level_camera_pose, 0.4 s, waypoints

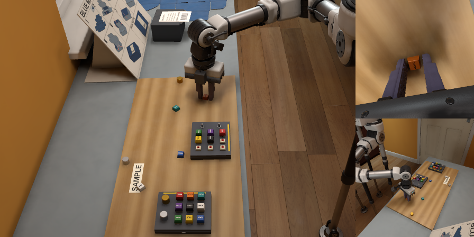R 11 860 1045, 0 100 0, 93 0 -37, 25. Base. Camera 885, -6 67 74, 100 9 0
R503715511500600500593500463025 B500500500

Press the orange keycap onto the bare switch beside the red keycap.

R503714511500600500593500463000
